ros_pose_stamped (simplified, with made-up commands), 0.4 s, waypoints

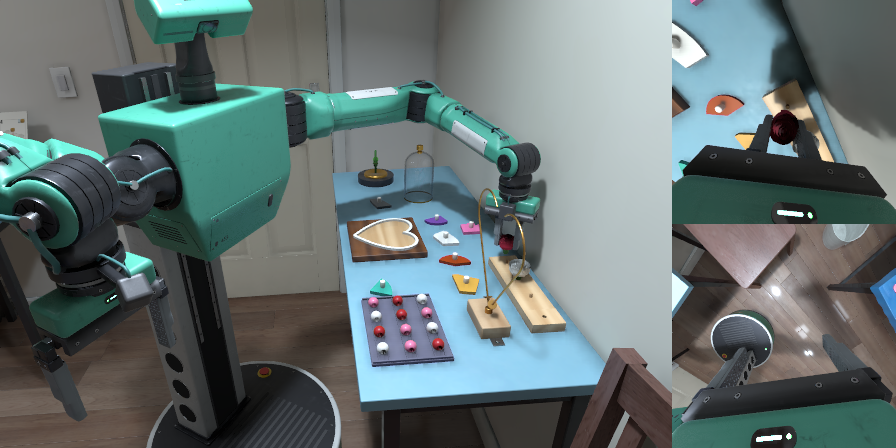R 345 -464 284, 0 0 -100, 0 -100 0, 110. L 613 372 85, 0 0 -100, 99 -10 0, 33. Base. Camera 760 -679 654, -46 77 -45, 87 49 -5
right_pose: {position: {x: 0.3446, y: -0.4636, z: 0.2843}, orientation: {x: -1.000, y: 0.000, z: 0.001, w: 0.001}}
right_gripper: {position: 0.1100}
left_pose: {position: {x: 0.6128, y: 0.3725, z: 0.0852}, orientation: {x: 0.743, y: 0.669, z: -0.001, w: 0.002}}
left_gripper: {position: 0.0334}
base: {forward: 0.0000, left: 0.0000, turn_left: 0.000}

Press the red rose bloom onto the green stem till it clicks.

right_pose: {position: {x: 0.3441, y: -0.4632, z: 0.2846}, orientation: {x: -1.000, y: 0.000, z: 0.001, w: 0.001}}
left_pose: {position: {x: 0.4967, y: 0.4628, z: 0.1456}, orientation: {x: 0.743, y: 0.669, z: -0.002, w: 0.001}}
left_gripper: {position: 0.0243}
base: {forward: -0.0001, left: 0.0001, turn_left: 0.000}
